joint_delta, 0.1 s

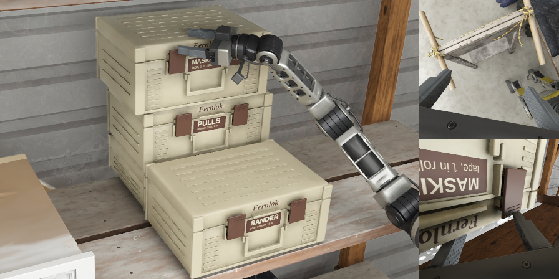R joints 152 50 -114 47 -126 58 -164, 499 -620 1612, 71 -70 -3, 67 69 -27, 71. L joints 162 38 -114 78 -48 109 0, 365 230 1437, 28 -7 -96, -62 -77 -13, 110. Torso joints 481. Camera 1235 835 2155, -44 -78 -45, -88 47 5

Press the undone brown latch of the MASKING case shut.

R487501502474523512497492 L497488501491502501500500 T499
